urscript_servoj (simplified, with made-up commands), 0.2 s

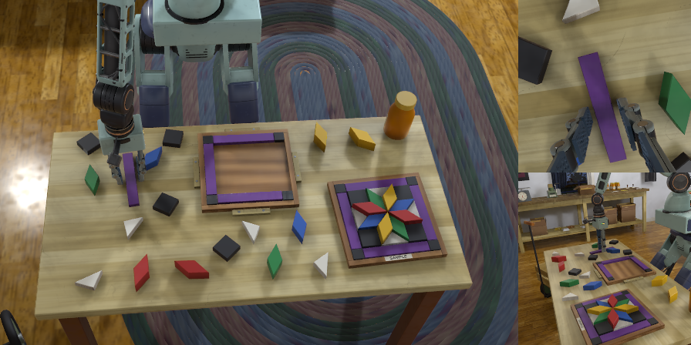R joints 27 40 2 118 -3 22 -29, 411 -177 27, 0 0 -100, 12 -99 0, 38. Torso joints 303. Base. Camera 1348 -12 1334, -57 9 -81, 10 99 4
servoj([0.4674, 0.7042, 0.0364, 2.0590, -0.0605, 0.3791, -0.5046])
rq_move(185)
set_torso([0.303])
set_base([0.000, 0.000, 0.0000])

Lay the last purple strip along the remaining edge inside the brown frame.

servoj([0.4663, 0.7037, 0.0363, 2.0601, -0.0604, 0.3790, -0.5038])
rq_move(218)
set_base([0.000, 0.000, -0.0001])
